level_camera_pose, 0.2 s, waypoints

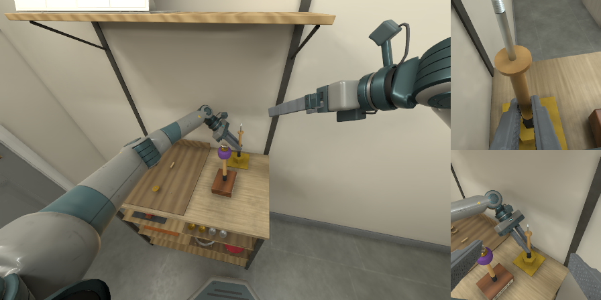R 189 209 381, -38 59 71, 92 14 37, 128. L 76 556 610, 70 70 -14, -20 0 -98, 16. Base. Camera 1511, 0 69 72, 100 0 0
R547552345462559571592514537128 L519639402570570486480500402016 B500500500

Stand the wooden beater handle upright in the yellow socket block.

L519639402570570486480500402042
